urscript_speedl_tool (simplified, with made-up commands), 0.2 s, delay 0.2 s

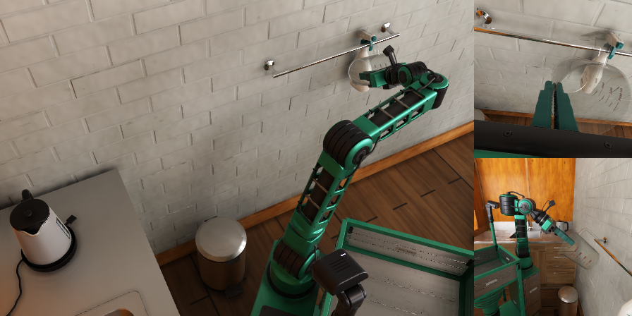R 467 1099 1289, -28 63 72, 91 -5 40, 5. Camera 1442, 1 77 63, 100 -1 0

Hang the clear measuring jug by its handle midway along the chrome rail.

speedl(in_tool([0.033, -0.002, 0.128, -0.02, -0.13, -0.04]), a=5)
rq_move(247)
